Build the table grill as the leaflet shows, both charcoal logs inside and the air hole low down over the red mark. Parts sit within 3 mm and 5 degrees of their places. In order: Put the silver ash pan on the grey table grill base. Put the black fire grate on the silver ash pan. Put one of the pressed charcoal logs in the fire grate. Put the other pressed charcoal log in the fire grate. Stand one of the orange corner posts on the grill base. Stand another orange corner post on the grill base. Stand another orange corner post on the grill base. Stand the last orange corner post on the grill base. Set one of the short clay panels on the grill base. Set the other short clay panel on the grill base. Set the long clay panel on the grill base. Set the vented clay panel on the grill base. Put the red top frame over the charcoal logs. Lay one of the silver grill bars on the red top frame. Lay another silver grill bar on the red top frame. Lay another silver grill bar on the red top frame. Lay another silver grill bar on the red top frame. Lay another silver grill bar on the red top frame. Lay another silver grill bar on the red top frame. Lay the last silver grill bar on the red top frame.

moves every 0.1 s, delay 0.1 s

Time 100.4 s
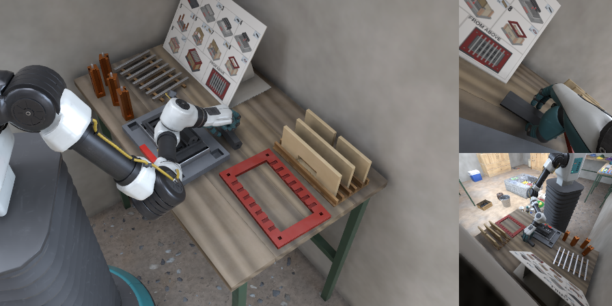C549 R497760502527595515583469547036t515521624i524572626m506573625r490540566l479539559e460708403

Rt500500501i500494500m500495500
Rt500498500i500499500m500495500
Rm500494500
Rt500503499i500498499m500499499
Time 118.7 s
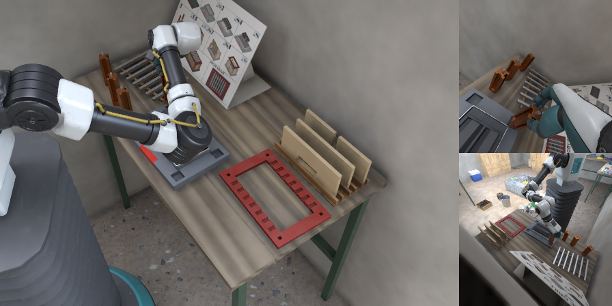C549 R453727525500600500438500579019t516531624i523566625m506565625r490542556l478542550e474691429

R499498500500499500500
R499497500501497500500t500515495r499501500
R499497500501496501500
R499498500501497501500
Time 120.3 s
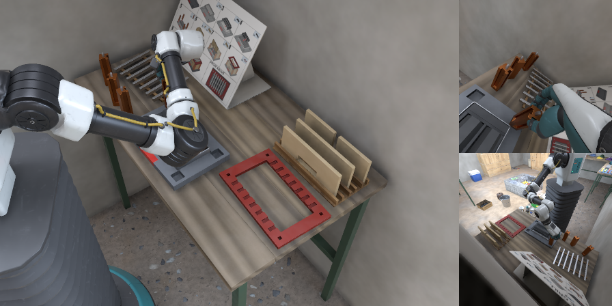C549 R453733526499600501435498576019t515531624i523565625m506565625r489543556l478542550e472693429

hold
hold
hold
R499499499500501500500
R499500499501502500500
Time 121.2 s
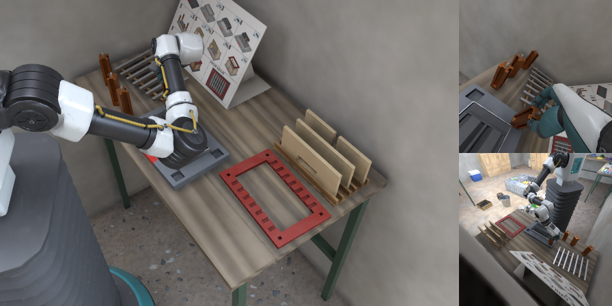C549 R453735525499600502437498577019t515531624i523565625m506565625r489543556l478542550e472694428

R499501499
R499500499
R499499499
hold
hold
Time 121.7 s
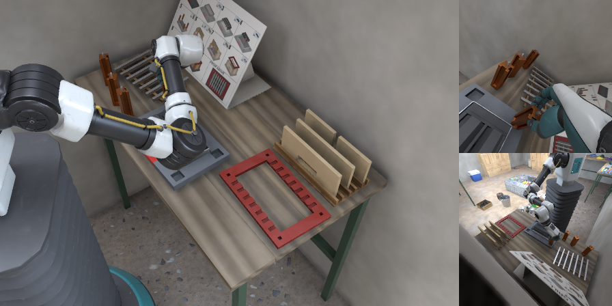C549 R453736525499600502437498577019t515531624i523565625m506565625r489543556l478542550e471695428

R499499500t500508498i500496499m500496499
Rt501500500i500499500m500499500
Rt500498500i500502500m500502500
Rt500496500i500505500m500504500
Rt500491500i500508500m500508500r500499502l500499501
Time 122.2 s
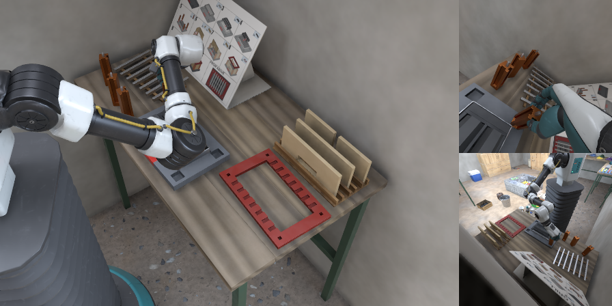C549 R453736526499600502437498577021t515530624i523566625m506566625r489543556l478542550e471695428

Rt500490500i500506500r500500504l501498505
R499499499t500490500m500504500r500499504l500499504
Rt500497500r500498506l501498504
Rr500498505l500499504
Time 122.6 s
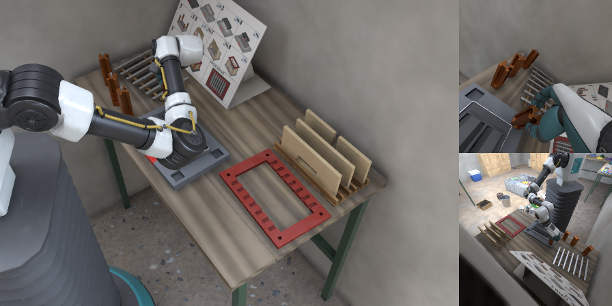C549 R453736525499600502437498577038t515520624i523573625m507573625r490542560l478540554e471695428

Rt500502500r500499504l501499504
Rl500501503
Rr500500502l501500502
hold
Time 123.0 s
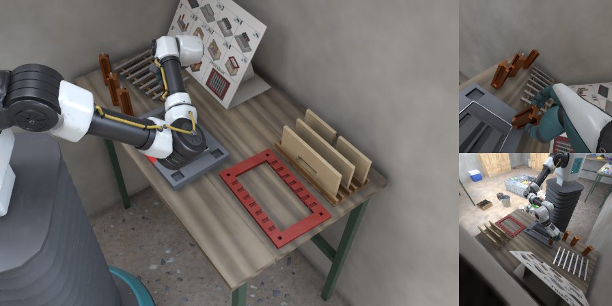C549 R453736525499600502437498577038t515520624i523573625m507573625r490540565l478539559e471695428

R499493500t500498500i500502500m500502500
R499482500
R496471501500501500500m500502500
R491463504500503500500
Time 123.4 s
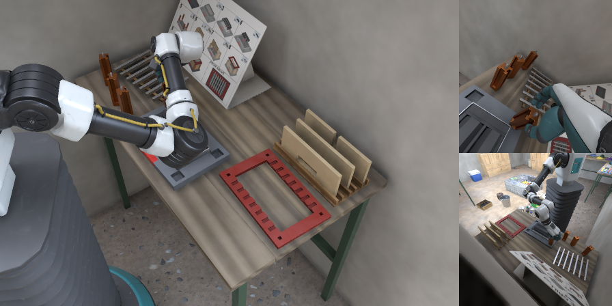C549 R453732526499600502437498577041t515519624i523575625m507575625r490540566l479539560e472694428

R480466512500506500500
R467476521500509500500
R457487527499510500500
R453492530499511499500
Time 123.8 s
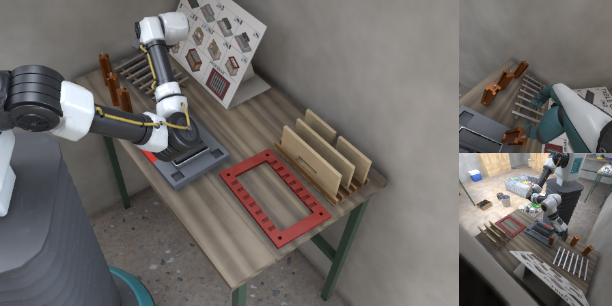C549 R443720532498600502445497583042t515518624i523575625m507576625r490540566l479539560e467697435

R453495531499511499500
R453498530500511499500
R455501528500511499500
R454502528500511499500
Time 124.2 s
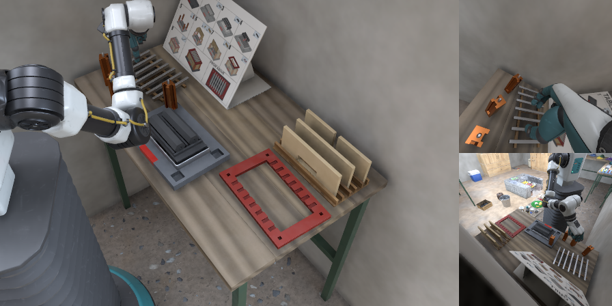C549 R423719545499600501459499591042t515518624i523575625m507576625r490540566l479539560e436707451

R455504527500511499500
R455506527500511500500
R459510525500510500500
R465514522500509499500
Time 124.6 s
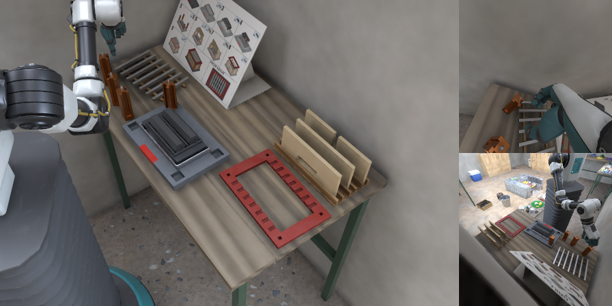C549 R404722556499600500474500597042t515518624i523575625m507576625r490540566l479539560e409705460

R474517516500507499500
R485518509501505499500
R494515503501503500500
R498508499
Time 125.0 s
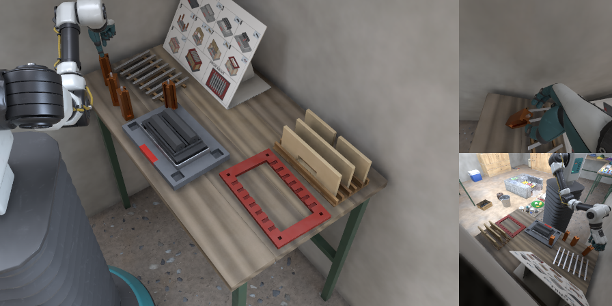C549 R395729562500600500483501599042t515518624i523575625m507576625r490540566l479539560e398702463

R499502499
R499501499
hold
hold
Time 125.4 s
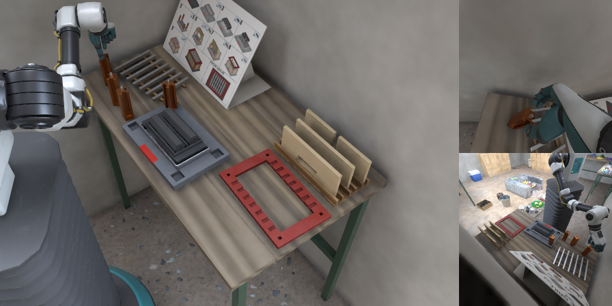C549 R395731563500600500484500599042t515518624i523575625m507576625r490540566l479539560e398702462

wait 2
R500500499
R501503499
R500508499
R499512499
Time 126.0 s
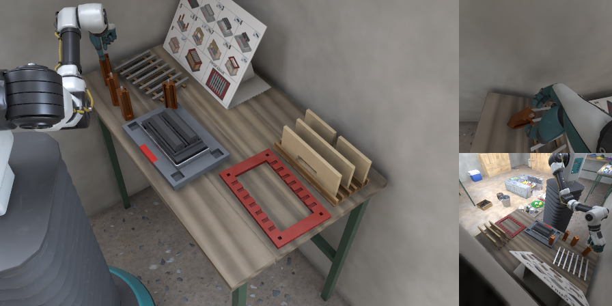C549 R395733563500600500484500599042t515518624i523575625m507576625r490540566l479539560e398702462

R499512498
R499510499
R499507499
R499505499
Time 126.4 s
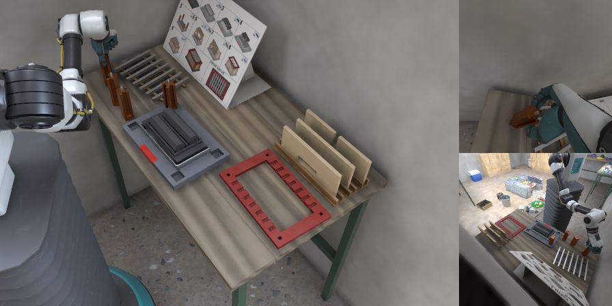C549 R395738563500600500483500599042t515518624i523575625m507576625r490540566l479539560e399704461

hold
hold
hold
Rt500505500i500495500m500495500
hold
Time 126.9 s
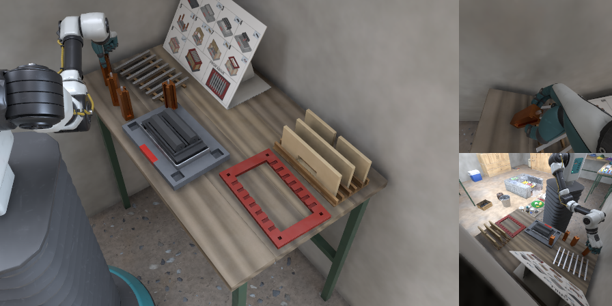C549 R395739563500600500484500599040t515519624i523574625m507575625r490540566l479539560e399704461

Ri500495500m500495500
Rt500503500i500495500m500495500
R499499499t500503500i500495500m500495500
Ri500495500m500495500
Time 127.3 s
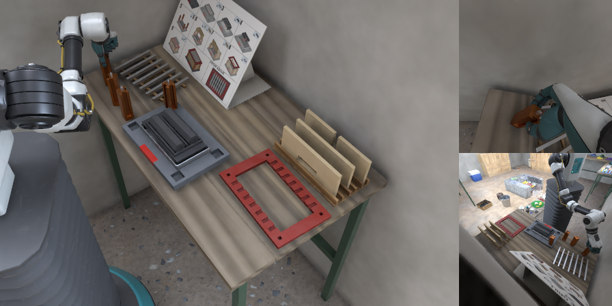C549 R395739563500600500484500599030t515524624i523569625m507569625r490540566l479539560e399704461

Rt500503500i500495500m500495500
Rt500503500i500495500m500495500
Rt500499500i501500500m500497500
Rt501505499i500497499m500498499r500500499l500500499
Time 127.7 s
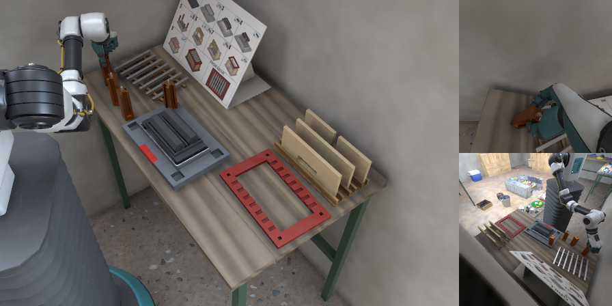C549 R395739563500600500484500599023t515525624i523564626m507564626r490540566l479539560e399704461

Rt501512497i499495498m499495497r500500497l500500498
Rt502517495i499492497m499493496l501500497
R499492499500499500500t501515496r500500497
R500482498t501515496i499492498m500493498r500500497l501501497
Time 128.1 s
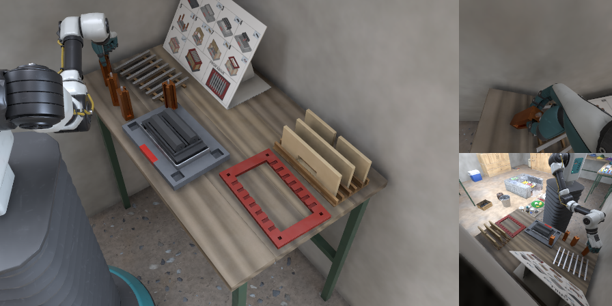C549 R395740562500600500483500599020t515528624i524563625m506562624r490540563l479539557e399704461

R501469497501497500500
R502458494500495500500r500500497l500500498
R504451489500493500500m500493497r500501497l500500498
R507448483500491500500
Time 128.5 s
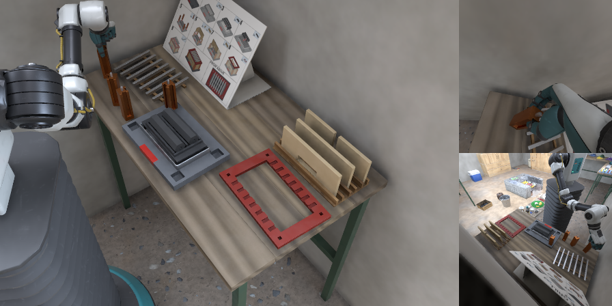C549 R396727561500600500478500598019t515528624i524563625m506562625r490540560l479539555e399703462

R510449477500490500500r500501497l500501498
R512451473500489500500
R514455468499489500500
R517460463499488500500r500501499l500501499
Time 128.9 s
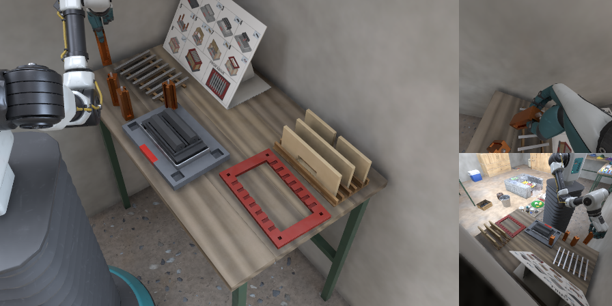C549 R401707551500600501464499593019t515528624i524562625m507562625r490541557l478540552e404702464

R520468458500488500500
R522476454500488500500
R523487452499488500500r500501499l500501499
R524498451499489500500
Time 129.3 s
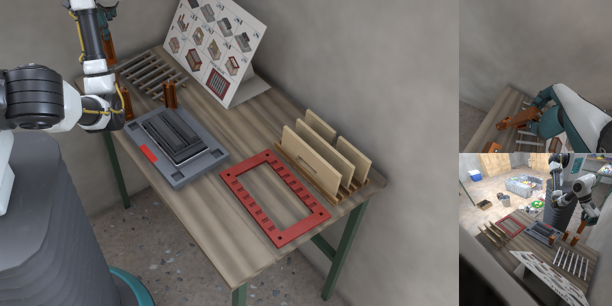C549 R410695534500600501448499586019t515528624i524562625m507562625r490542557l478541551e419704461

R522510453499491500500
R519519457499494500500
R516527461499497501500
R514535465499499501500
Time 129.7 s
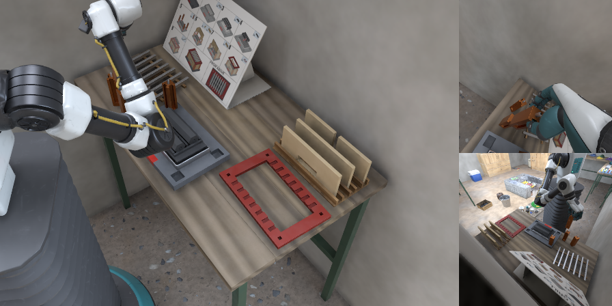C549 R420701516501600501439500579019t515528624i524562625m507562625r490543556l478542551e451705443

R511541470
R508541479
R504536488
R501529495
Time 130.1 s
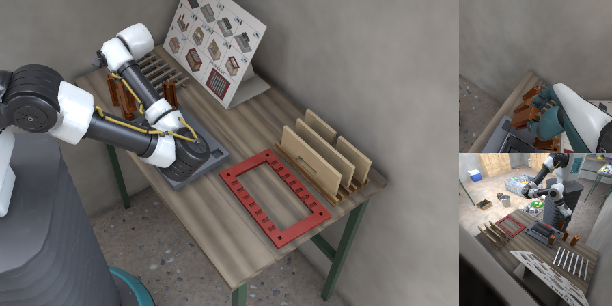C549 R425718504500600500439500579019t515528624i524562625m507562625r490543556l478542551e473695420

R499521498
R499511500
R499504500
hold
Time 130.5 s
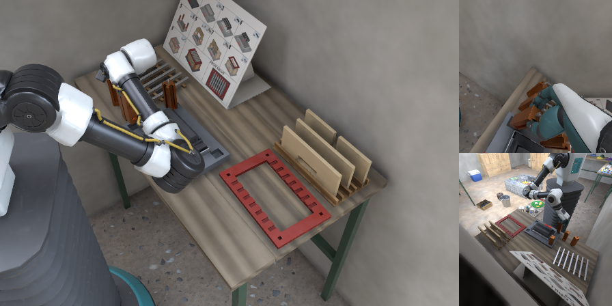C549 R425726504500600500439500579019t515528624i524562625m507562625r490543556l478542551e471699414

R499499500
R499499500
hold
hold
hold
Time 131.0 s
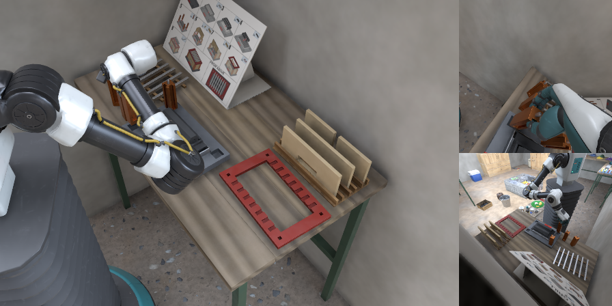C549 R425726503500600500439500579019t515528624i524562625m507562625r490543556l478542551e470699414

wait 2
R498499501
hold
R498498501
hold
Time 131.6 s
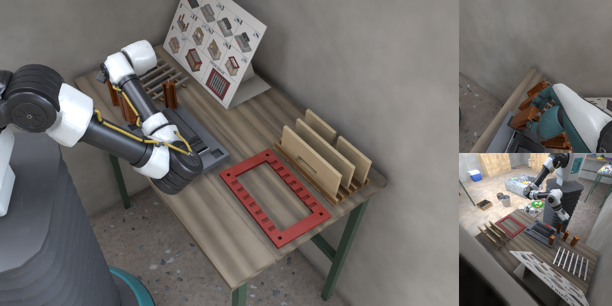C549 R425727504500600500439500579019t515528624i524562625m507562625r490543556l478542551e470700414

hold
R497500503499499500500
R496502504498498500500
R496504503
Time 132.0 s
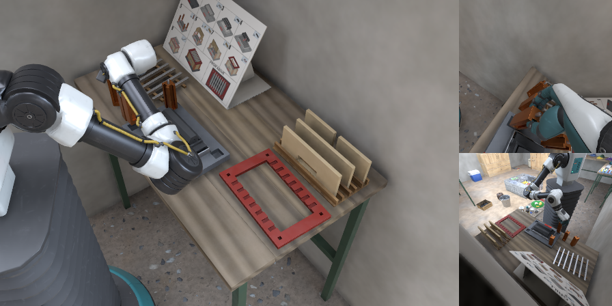C549 R425727504500600500438500579019t515528624i524562625m507562625r490543556l478542551e468701415

R498506501
R499507500
R499506500
R498504500
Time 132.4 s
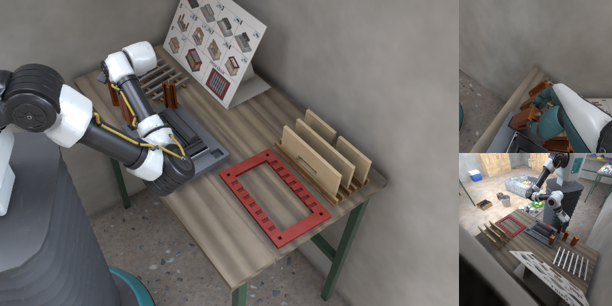C549 R425730505500600498437501578019t515528624i524562625m507562625r490543556l478542551e465704416

R498504500
R499503500
R499503500
hold
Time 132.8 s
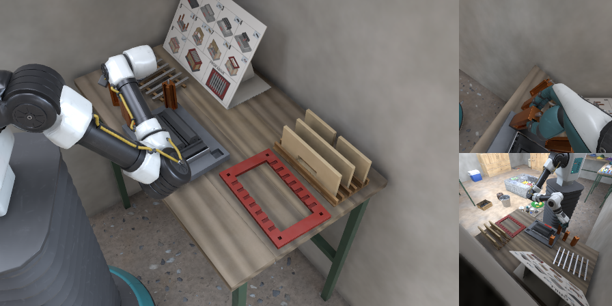C549 R424732505500600498437501578019t515528624i524562625m507562625r490543556l478542551e463706415

R499501500
R499500500
hold
hold
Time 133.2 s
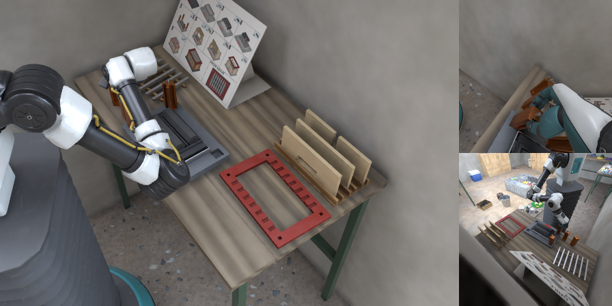C549 R425734505500600498437501578019t515528624i524562625m507562625r490543556l478542551e462707414

R498499500
R498500499501500500500
R499502499
R499503500
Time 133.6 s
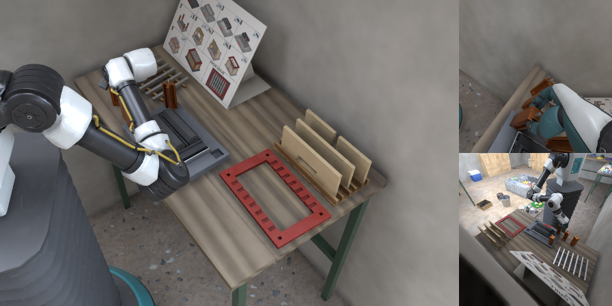C549 R425734505500600499437501578019t515528624i524562625m507562625r490543556l478542551e462707414

R498503500
R498502500
R498502500
R499501500
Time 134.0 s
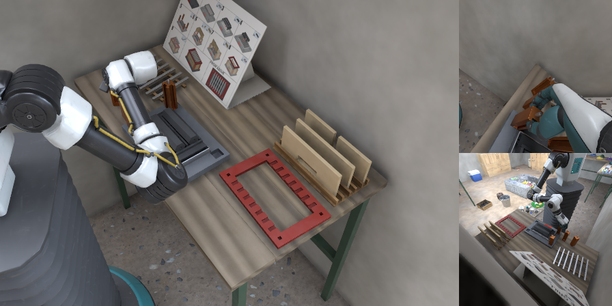C549 R424736505500600499437501578019t515528624i524562625m507562625r490543556l478542551e461708413

hold
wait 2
R499499500t500507499i500496499m500497499
Rt501500500i500499500m500499500
Rt500498500i500502500m500502500
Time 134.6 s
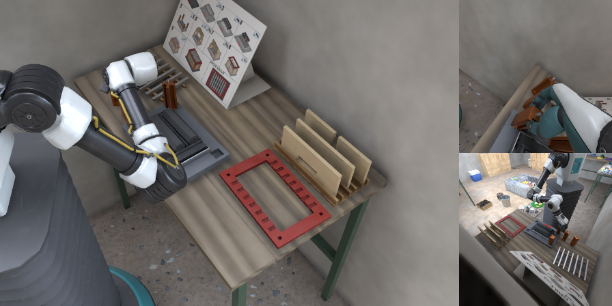C549 R425737505500600499437500578020t515528624i524563625m507563625r490543556l478542551e460708413

Rt500496500i500504500m500504500
Rt500492500i500511500m500511500r500499502l500499501
Rt500491500i500509500r500497503l501497503
Rt500491500m500506500r500498506l500499504
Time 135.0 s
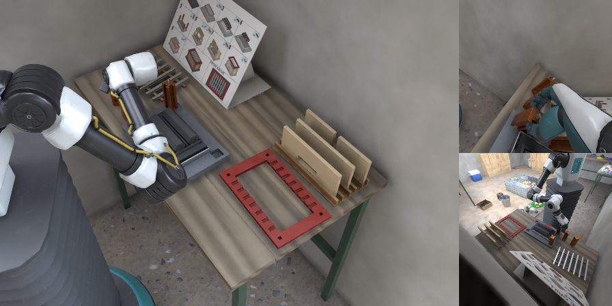C549 R425737505500600499437501578032t515522624i524570626m507570625r490542557l478541551e460708413

Rt500493500r500499504l501498504
Rt500498501r500500503l501499506
Rt500503500r500500502
Rt500505500r500500502l500501503
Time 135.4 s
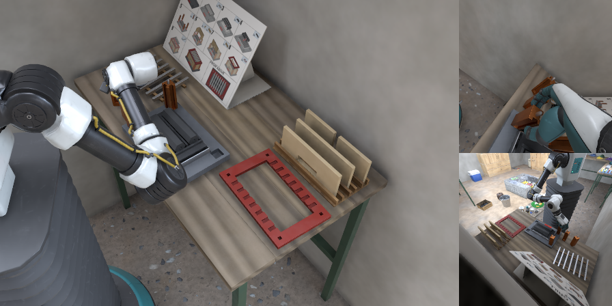C549 R425737505500600499437501578043t515515624i524573625m507573625r490540562l479539557e460708413

Rr500500502l500500501
Rr500500502
Rr500500502
Rr500500502
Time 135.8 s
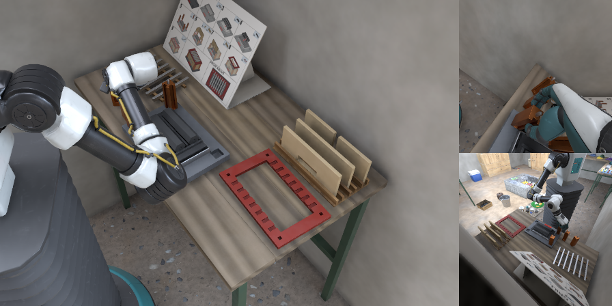C549 R425737505500600499437501578039t515520624i524573625m507573625r490540564l479539559e460708413

hold
hold
hold
R498490500t500498500i500502500m500503500
R498479501
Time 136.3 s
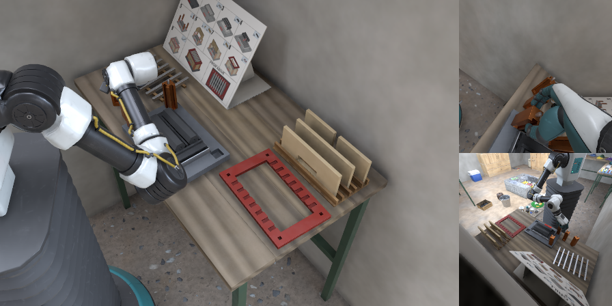C549 R425737504500600499437501578038t515520624i524573625m507573625r490540566l479539559e460708413

R499469502500501500500i500502500
R499465503500504500500
R498470511500509500500
R498478520500514500500
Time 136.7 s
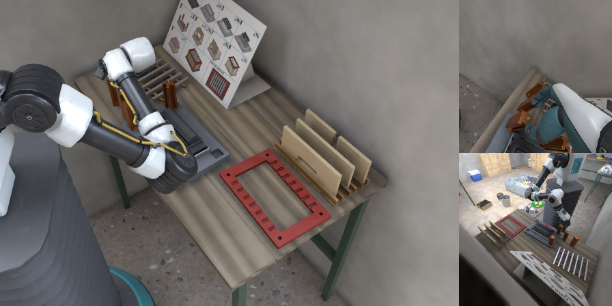C549 R425724506500600500441500581043t515518624i524575625m507576625r490540566l479539559e466703417

R498487526500516500500
R498493527500516500500
R498497528500517500500
R498499527500516499500
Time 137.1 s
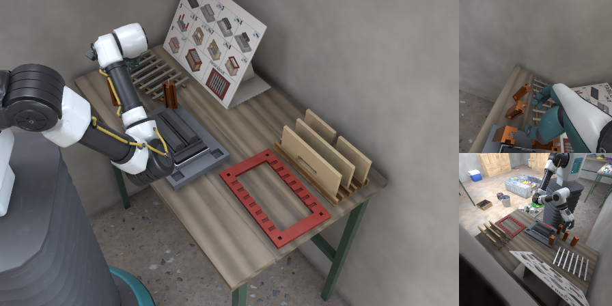C549 R424719516499600499461500592043t515518624i524576625m507576625r490540566l479539559e452711427

R498499525500515499500
R498500520500513499500
R499500512500508499500
R499499504
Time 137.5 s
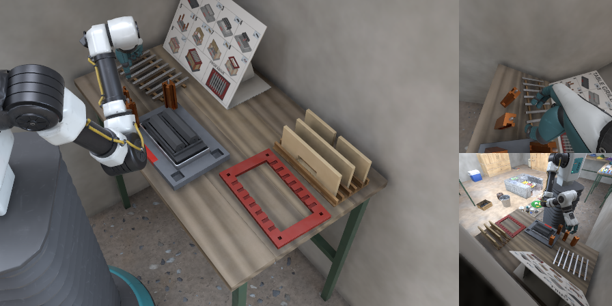C549 R424720526499600499481501598043t515518624i524576625m507576625r490540566l479539559e434715437

hold
hold
hold
hold
